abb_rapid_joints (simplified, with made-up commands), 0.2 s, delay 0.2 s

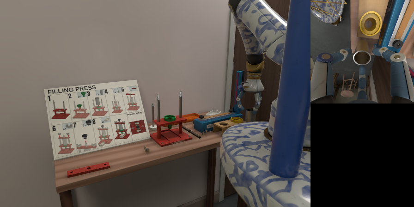R joints -9 47 -43 102 41 48 -43, 497 -179 820, 0 0 -100, 98 -18 0, 57, tips 0 -37 146, 32 19 146, -31 18 146. Torso joints 495. Base. Camera -376 473 1137, 94 -19 -27, -21 -98 -3
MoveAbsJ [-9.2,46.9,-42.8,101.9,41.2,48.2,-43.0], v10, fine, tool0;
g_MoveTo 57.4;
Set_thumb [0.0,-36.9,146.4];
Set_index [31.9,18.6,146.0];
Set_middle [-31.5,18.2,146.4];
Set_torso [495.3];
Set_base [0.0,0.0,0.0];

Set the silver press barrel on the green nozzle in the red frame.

MoveAbsJ [-6.7,52.1,-39.2,101.5,45.8,43.7,-46.2], v150, fine, tool0;
g_MoveTo 59.1;
Set_thumb [0.0,-36.5,146.3];
Set_index [32.7,18.7,146.3];
Set_middle [-33.0,18.4,146.8];
Set_base [-0.1,0.0,0.0];
